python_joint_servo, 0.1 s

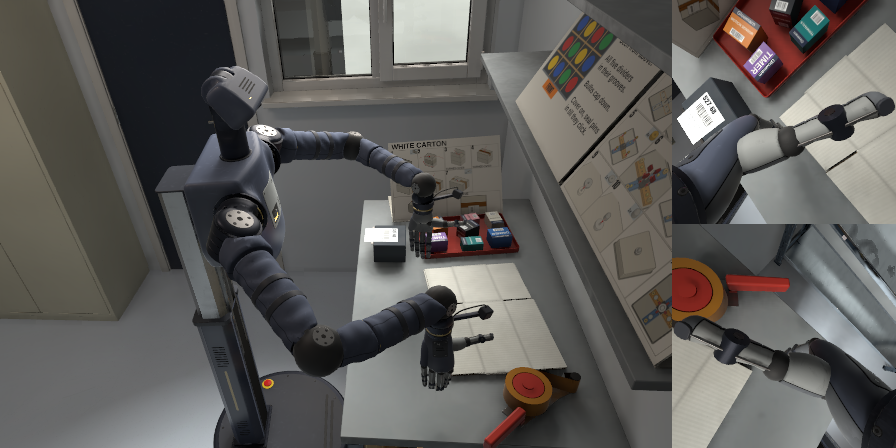R joints 65 54 -81 92 73 -82 131, 525 -288 106, 3 56 -83, -3 -83 -56, 86, tips 122 4 33, 21 104 125, 4 106 125, -13 107 121, -29 103 103. L joints 68 35 -80 87 76 -82 138, 547 112 124, -3 -68 -73, -3 -73 68, 88, tips 122 -4 33, 21 -106 124, 4 -107 125, -13 -107 122, -29 -103 103. Torso joints 828. Base. Camera 353 -1091 1095, -6 82 -57, 100 2 -8
right.servo_j([1.140, 0.947, -1.407, 1.608, 1.274, -1.427, 2.283])
right.gripper.move(0.086)
right.move_thumb(0.122, 0.004, 0.033)
right.move_index(0.021, 0.104, 0.125)
right.move_middle(0.004, 0.106, 0.125)
right.move_ring(-0.013, 0.107, 0.121)
right.move_little(-0.029, 0.103, 0.103)
left.servo_j([1.184, 0.611, -1.403, 1.525, 1.334, -1.425, 2.417])
left.gripper.move(0.088)
left.move_thumb(0.122, -0.004, 0.033)
left.move_index(0.021, -0.106, 0.124)
left.move_middle(0.004, -0.107, 0.125)
left.move_ring(-0.013, -0.107, 0.122)
left.move_little(-0.029, -0.103, 0.103)
torso.move(0.828)
base.move(0.000, 0.000, 0.000)

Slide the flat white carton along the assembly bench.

right.servo_j([1.196, 0.744, -1.400, 1.361, 1.248, -1.480, 2.199])
right.move_thumb(0.123, 0.004, 0.033)
right.move_index(0.021, 0.106, 0.124)
right.move_little(-0.028, 0.105, 0.102)
left.servo_j([1.270, 0.456, -1.457, 1.280, 1.256, -1.541, 2.387])
left.move_thumb(0.123, -0.003, 0.034)
left.move_middle(0.004, -0.106, 0.125)
left.move_little(-0.028, -0.104, 0.102)
